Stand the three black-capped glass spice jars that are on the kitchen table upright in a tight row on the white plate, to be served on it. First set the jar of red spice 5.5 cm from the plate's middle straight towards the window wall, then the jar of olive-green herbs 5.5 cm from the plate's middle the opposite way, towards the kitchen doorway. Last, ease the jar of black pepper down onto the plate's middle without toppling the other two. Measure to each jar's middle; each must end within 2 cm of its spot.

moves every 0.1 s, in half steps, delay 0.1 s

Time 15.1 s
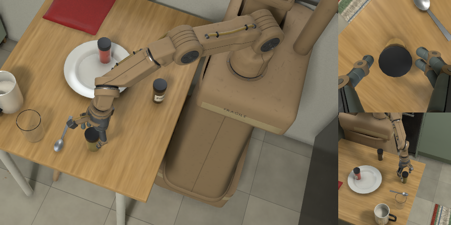C562 R469780372480597487444500583059t500463622i510536623m490536623e525701398

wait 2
Rt500503500i500497500m500497500
Rt500509500i500491500m500491500
Rt500512500i500488500m500488500
Rt500511500i500489500m500488500
Rt500505500i500496500m500496500
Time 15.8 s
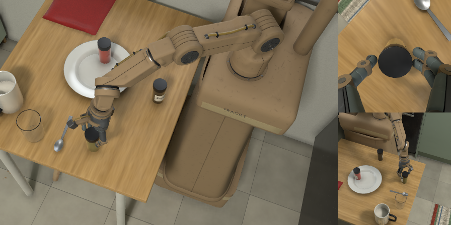C562 R470780372480597486444500583045t500470622i510529623m490530623e525702398

Rt500511497i500492498m500492498
Rt500519494i500487496m500487496
Rt500520493i500485496m500485496
R500498500t500521493i500484496m500484496
R500484502
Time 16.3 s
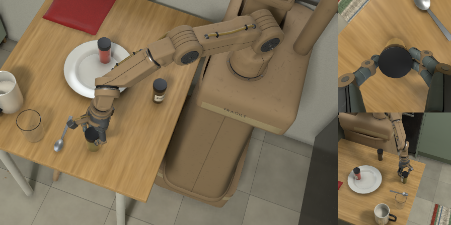C562 R470780372480597486444500583036t500475621i510525622m490526623e525702398

R499464506
R496446528500498500500
R496436554500494500500
R493448579500490500500
R491466596500488500500
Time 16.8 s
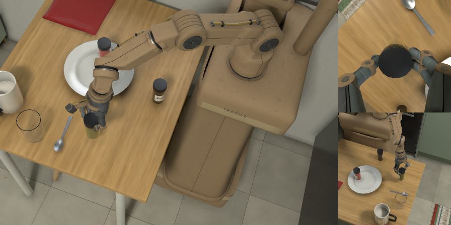C562 R469768381480597486442500581036t500475621i510525622m490526623e526692402

R491484605502486500500
R491496607502484500500
R491502607502484500500
R489504605502484500500
R490510601502486500500
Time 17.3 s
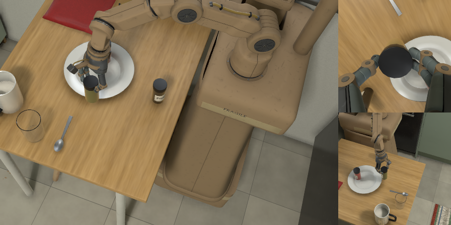C562 R466766409482597483431500572036t500475621i510525622m490526623e525688418

R492516592502488500500
R494524563502492500500
R495526534502496502500
R499516513
R500506502500500500500
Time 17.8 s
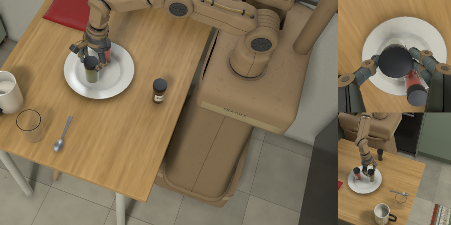C562 R465771427484597482425500566036t500475621i510525623m490526623e523696429

R500500498500500500500
hold
R500500498
R502510498
R501520496
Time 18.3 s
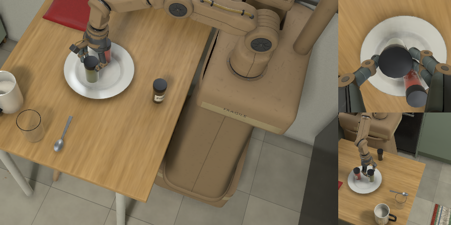C562 R464772428484597482425500566036t500475621i510525623m490526623e523697429

R499528496
R500530498
R500524498
R500514498
R502506498
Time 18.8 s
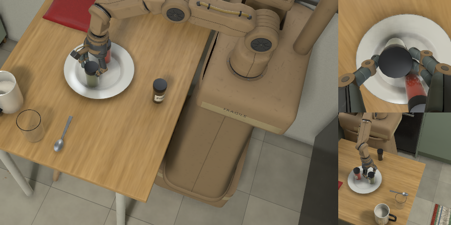C562 R464779427484597482425500566036t500475621i510525623m490526623e522701429

hold
R500500498
hold
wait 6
R502500498t500510498i500492499m500492499
Rt500501500i500499500m500499500
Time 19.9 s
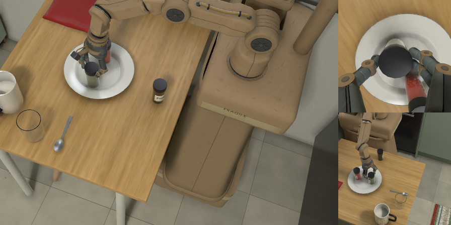C562 R465779427484597482425500566036t500475621i510525623m490526623e522702429

Rt500499500i500501500m500501500
Rt500499500i500501500m500501500
Rt500498500i500502500m500502500
Rt500498500i500502500m500502500
Rt500494500i500506500m500506500
Ri500505500m500505500
Rm500503500
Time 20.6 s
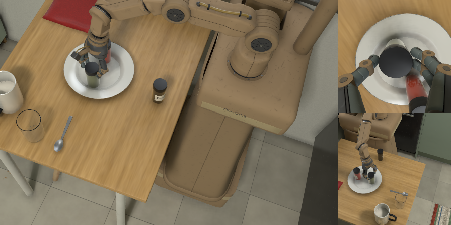C562 R465779427484597482425500566045t500470622i510529623m490530623e522702429

hold
hold
hold
R500484498t500496500i500504500m500504500
R500466498
R503444497500496500500
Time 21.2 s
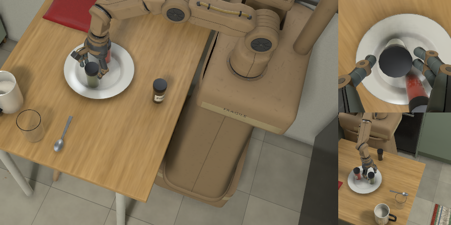C562 R465778427484597482425500566053t500466622i510533623m490533623e522701429

R513432495498492500500
R543444490495486503500
R577468485493480504500
R594486481493476504500
R598498480493472504500
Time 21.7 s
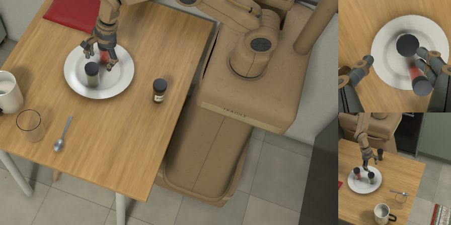C562 R474764425483596477419500559059t500463622i510536623m490536623e528683429

R598502480491472504500
R598502480490472502500
R598502480490472502500
R596504481490472502500
R590508480492474500500
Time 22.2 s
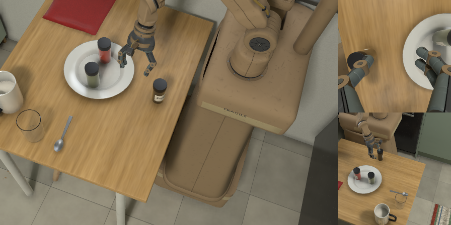C562 R500764420486593465407499537059t500463622i510536623m490536623e540669431

R578514483492478500500
R551522489494484499500
R525528494496490499500
R507520496
hold
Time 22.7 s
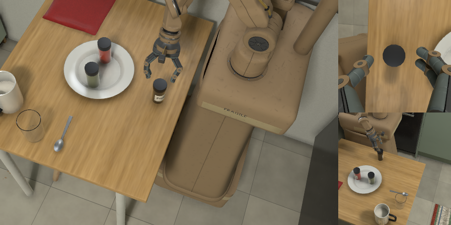C562 R518768417491590457402500520059t500463622i510536623m490536623e542668433

hold
hold
R500514498
R500530498502500500500
R498542498
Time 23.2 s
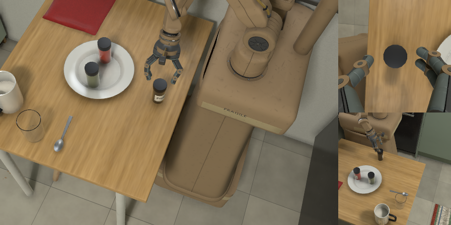C562 R518770417492590457402500520059t500463622i510536623m490536623e541669434

R498548498
R500542500
R500530500
R500514500
R500504498
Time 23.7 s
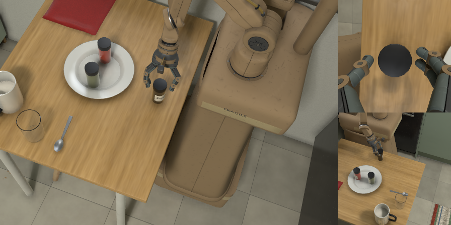C562 R518781417492590457402500520059t500463622i510536623m490536623e534678436

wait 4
R498500498
hold
R498500498
hold
hold
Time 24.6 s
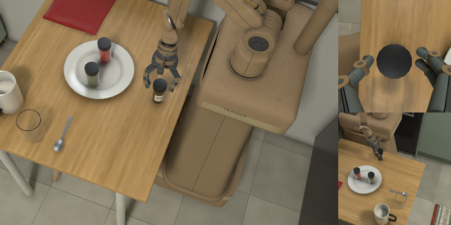C562 R518781417492590458402500520059t500463622i510536623m490536623e534678436

Rt500503500i500497500m500497500
Rt500509500i500491500m500492500
Rt500512500i500488500m500488500
Rt500511500i500488500m500488500
Rt500505500i500496500m500496500
Rt500510497i500494498m500494498
Rt500518495i500488497m500489497
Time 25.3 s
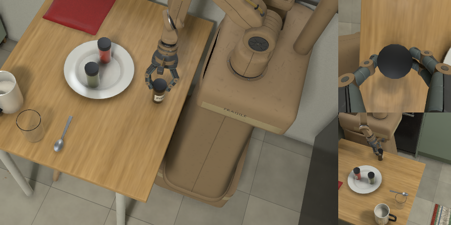C562 R518781417492590458402500520039t500473622i510526623m490526623e534678436

Rt500519493i500487496m500487496
R500496498t500521493i500483496m500484496
R500482500m500483496
R500464500500502500500
R498436498500504500500
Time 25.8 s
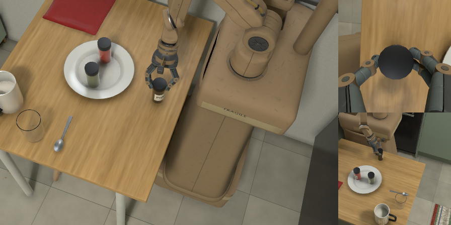C562 R518779417492590458402500520036t500475621i510525623m490526623e535676436

R492414500500506500500
R477406507500510500500
R461410517500516500500
R441428528500518498500
R420448534498520498500
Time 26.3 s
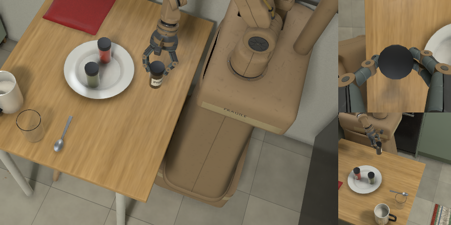C562 R513758419488590459404499528036t500475621i510525623m490526623e548663431

R408470539498520500500
R403488542500520502500
R401498545500520502500
R403500544500520502500
R407504541500518502500
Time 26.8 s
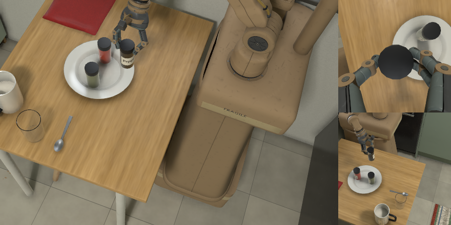C562 R489750430481590461411501545036t500475621i510525623m490526623e541670435

R412508538500516502500
R435512529500512502500
R459514517500508502500
R479508507
hold
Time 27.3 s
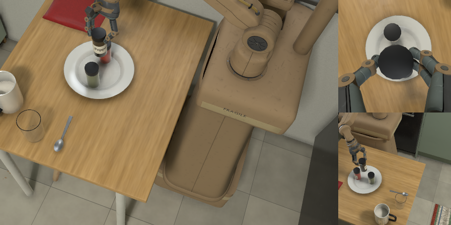C562 R470753440477590464417501555036t500475621i510525623m490526623e530686440

hold
R500500498
R500502498
R499512496
R499522494
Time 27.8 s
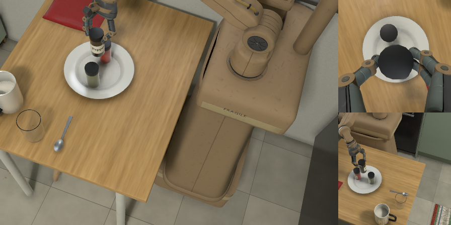C562 R469754440476590464417500556036t500475621i510525623m490526623e529687440

R499536496
R500548498
R500554498
R500554498
R500554498
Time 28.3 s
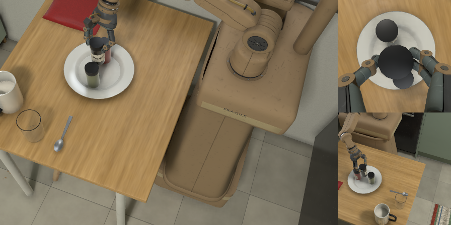C562 R468766440476590464417501556036t500475621i510525623m490526623e527693441

R500552500
R500546500
R500540498
R500528498
R502516498
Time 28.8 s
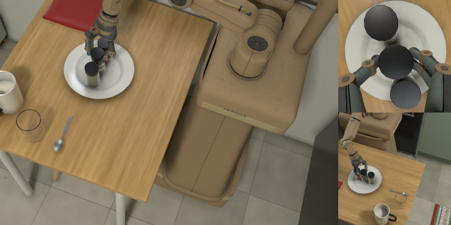C562 R468779440476590464417501556036t500475621i510525623m490526623e525702442

R500506498
R500502498
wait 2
Rt500515496i500487497m500487497
Rt500505499i500496499m500496499
Rt500499500i500501500m500501500
